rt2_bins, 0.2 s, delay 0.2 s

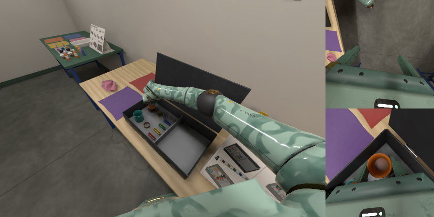R 670 -50 86, 50 3 -87, 7 -100 0, 59. L 279 578 570, 0 0 -100, -47 88 0, 110. Base. Head -12 48. Camera 131 -16 610, 65 -14 -74, -21 -98 0

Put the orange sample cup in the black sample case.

0 129 128 124 128 128 128 132 128 128 128 128 128 128 0 128 128 128 128 128
